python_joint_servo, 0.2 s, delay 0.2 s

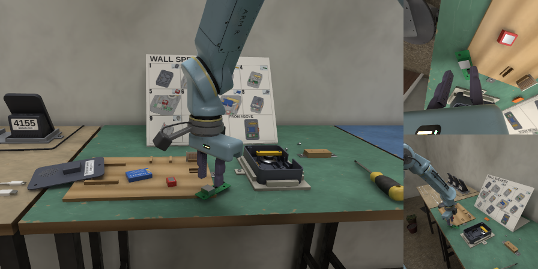R joints -15 34 -7 111 -5 41 60, 528 82 849, 0 -1 -100, 91 42 0, 34. Torso joints 458. Base. Camera 79 264 1091, 89 -34 -31, -35 -94 3
arm.servo_j([-0.263, 0.594, -0.114, 1.938, -0.091, 0.716, 1.049])
arm.gripper.move(0.034)
torso.move(0.458)
base.move(0.000, 0.000, 0.000)

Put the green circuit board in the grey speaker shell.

arm.servo_j([-0.250, 0.620, -0.099, 1.945, -0.064, 0.672, 1.048])
